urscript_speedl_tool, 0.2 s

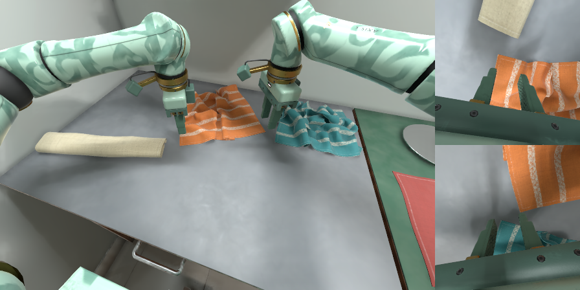R 141 316 359, 0 100 -1, -22 1 98, 36. L -101 331 354, -1 100 -1, -17 1 99, 36. Base. Head 18 50. Camera 1176, 0 77 64, 100 0 0

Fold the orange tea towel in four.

speedl(in_tool([0.000, 0.001, 0.054, -0.01, -0.01, 0.02]), a=5) # right
rq_move(171) # right
speedl(in_tool([0.001, -0.002, 0.056, -0.02, -0.02, 0.00]), a=5) # left
rq_move(172) # left
set_base([0.000, 0.000, 0.00])
set_head([0.00, 0.00])
